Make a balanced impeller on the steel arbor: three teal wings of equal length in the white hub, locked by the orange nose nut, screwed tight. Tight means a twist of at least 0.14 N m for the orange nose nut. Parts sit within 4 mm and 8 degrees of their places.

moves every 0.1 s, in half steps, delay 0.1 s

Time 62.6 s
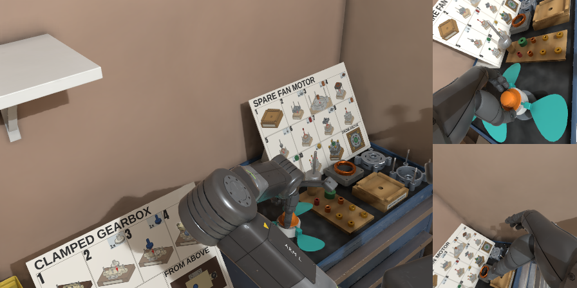C531 R651627494439543566574501568096t515488623i521606624m504606625r487607622l472604602e730643437 L540698484500600500486500401047t514484625i524422625m506422626r490459566l479461559e496619399

L497500503500422500500e520496535
L496500502499408499500e518510555
L497500503500396500500e517522576
L499498501500390500500e537516583
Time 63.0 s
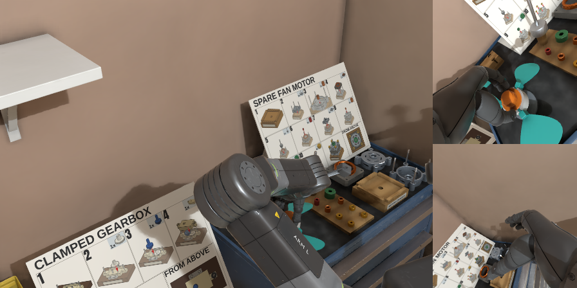C531 R651627494439543566574501568096t515488623i521606624m504606625r487607622l472604602e730643437 L540698484500600500544500410047t514484625i524422625m506422626r490459566l479461559e502617405

L500500500500388500500
L500500500500388500500
L501500499499390499500
L499500499499390499500e554520566
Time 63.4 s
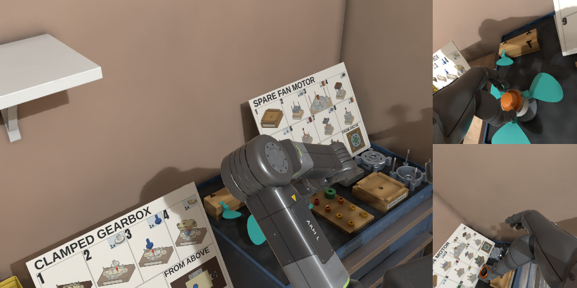C531 R652627495439543566574501567096t515488623i521606624m504606625r487607622l472604602e730643437 L540698485500600501595501468047t514484625i524422625m506422626r490459566l479461559e513618421

L497502497499388499500
L497502497499390499500
L499500499499406499500
L500498500499446499500
